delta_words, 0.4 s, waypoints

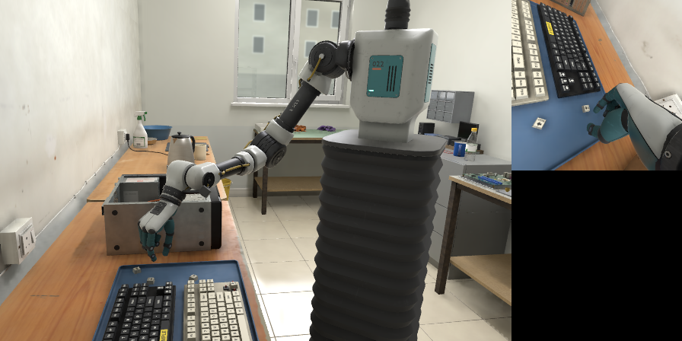R -240 460 929, 1 100 0, -58 0 -81, 12, tips 15 27 124, 15 66 126, 7 43 74, -10 40 66, -21 39 59. Base. Camera 529, 1 24 97, 100 -3 0

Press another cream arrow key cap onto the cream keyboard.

R left 70 down 22 away 19 cw 16 open 1i500500500m500500500r500500500l500500500 B500500500
